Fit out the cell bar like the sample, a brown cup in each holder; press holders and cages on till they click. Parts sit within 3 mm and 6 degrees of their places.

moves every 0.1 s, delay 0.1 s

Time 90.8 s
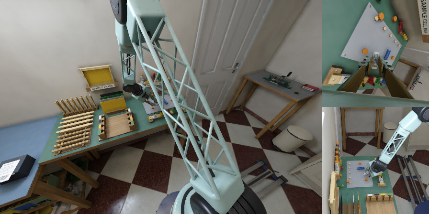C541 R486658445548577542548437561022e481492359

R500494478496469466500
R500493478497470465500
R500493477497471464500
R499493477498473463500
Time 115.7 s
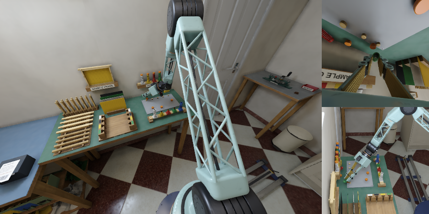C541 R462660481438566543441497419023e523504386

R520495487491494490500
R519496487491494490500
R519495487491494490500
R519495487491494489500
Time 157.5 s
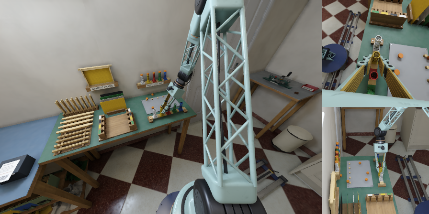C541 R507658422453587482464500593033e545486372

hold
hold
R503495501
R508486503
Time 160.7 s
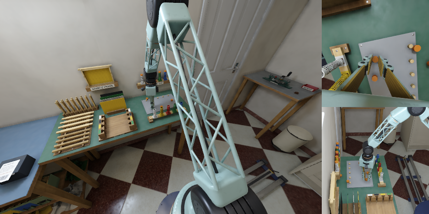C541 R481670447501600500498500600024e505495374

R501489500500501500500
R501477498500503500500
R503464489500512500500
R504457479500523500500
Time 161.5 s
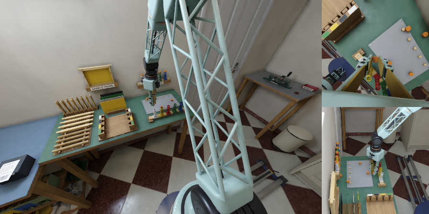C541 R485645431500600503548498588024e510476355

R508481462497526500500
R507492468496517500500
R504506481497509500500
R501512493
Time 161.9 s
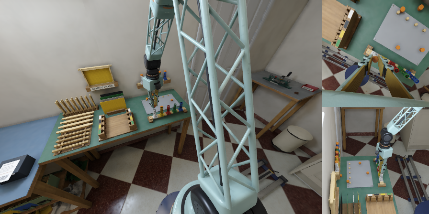C541 R488638415500600502574499567024e514465340

R500510499
hold
R500499500500500500500
hold
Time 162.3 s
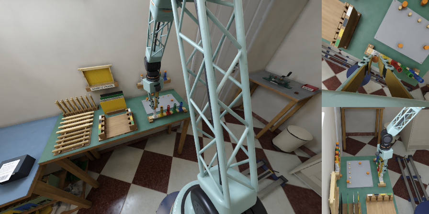C541 R488641414500600500575500566024e514466342

R500501500
R500503500
R500506501
R500508501
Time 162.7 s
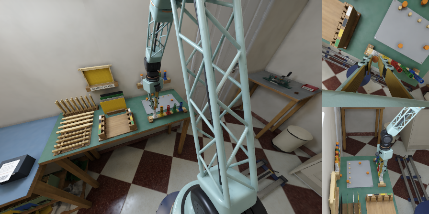C541 R488643415500600500575500566024e513467343

R500508500
R500509499
R500511499
R500512500
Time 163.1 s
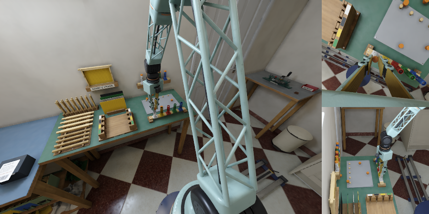C541 R488645415500600500575500566024e513468345

R500513500
hold
hold
R500508500
R500503500
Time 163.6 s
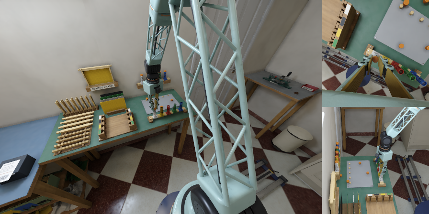C541 R488645415500600500575500566024e512469346

R500502500
hold
hold
R500502500500500500511
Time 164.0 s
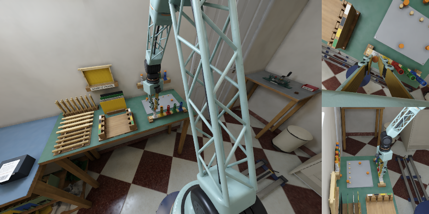C541 R488645415500600500575500566024e513468345

hold
hold
hold
hold
hold
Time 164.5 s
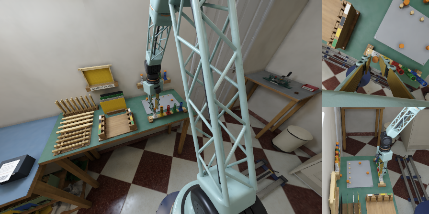C541 R488646414500600500575500566035e513469345

R500494500
R500485500
R503478507500502500500
R507478518500505499500
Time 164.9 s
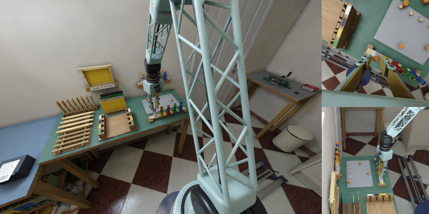C541 R488643415500600500575500566035e513467343

R513489532499508499505
R518506543500510500500
R521520551500512500500
R522523552500513499500
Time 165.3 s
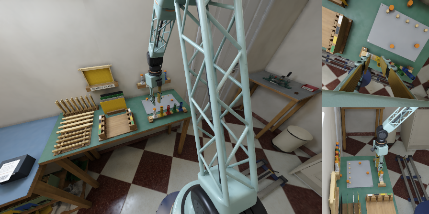C541 R494639429500600500583500555040e518472352

R519526546502513499500
R516533537503511499500
R511536524503509499500
R506534513502506499500
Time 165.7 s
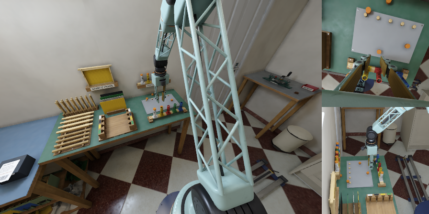C541 R501649446501600499591500542040e519482365

R503528505502503499500
R501522502
R500513500502500500500
R500505499
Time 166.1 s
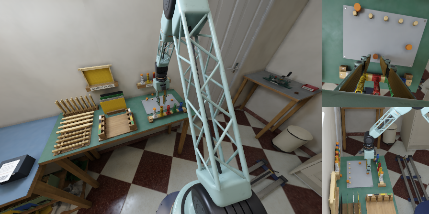C541 R503661450501600499593499536040e519490372

hold
hold
R500506500
R500512501
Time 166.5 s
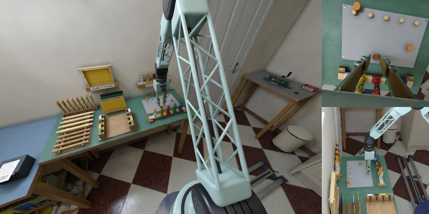C541 R503663450501600501593499536040e518490373

R500516501
R501513500
R501508500
R500506500501500500474
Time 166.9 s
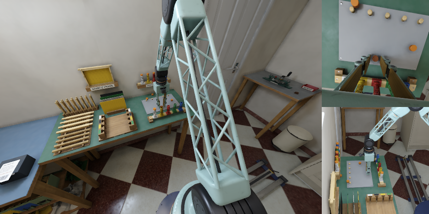C541 R503669450501600500593499536040e518493376

hold
hold
hold
hold
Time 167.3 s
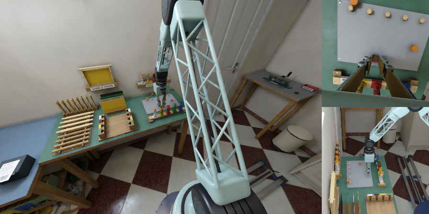C541 R503670450501600501593498536025e518494376

hold
R500498500
R500490500
R501479499
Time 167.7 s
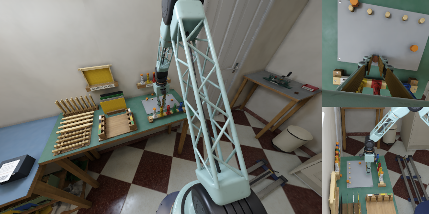C541 R503670450501600501593498536024e518493376

R504466493
R509457486
R516456475499501501500
R521460467
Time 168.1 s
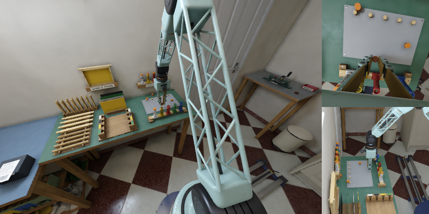C541 R506654446501600503593498536024e522480363

R522465464
R521468466
R518481472497500499500
R514494477
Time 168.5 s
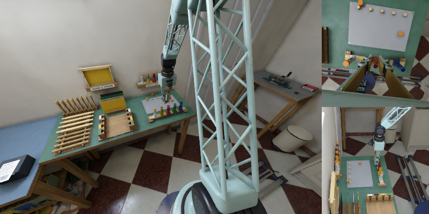C541 R514640432500600503594499535024e528469350

R508506487
R504511495
R501509500
R500503500499500500500
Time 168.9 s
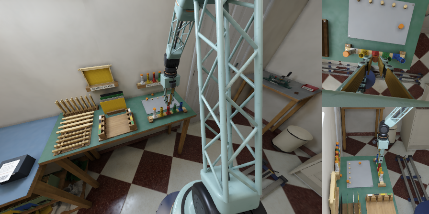C541 R518641426500600500594500535024e530468348

hold
hold
R500503500
R500506500500499500500
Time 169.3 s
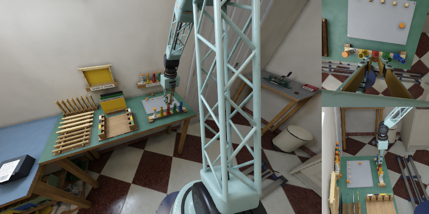C541 R518641426500600500594500535024e530468349

R500508500
R500508499
R500509500
R500511500
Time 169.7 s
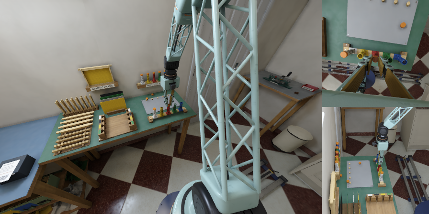C541 R518644426500600500593500536024e529470351

R500512500
R500513500
R500514500
R500513500
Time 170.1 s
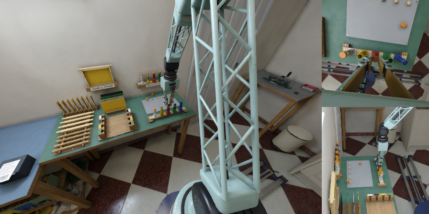C541 R518645426500600500593500536024e529470352

R500508500
R500504500
R500503500
hold
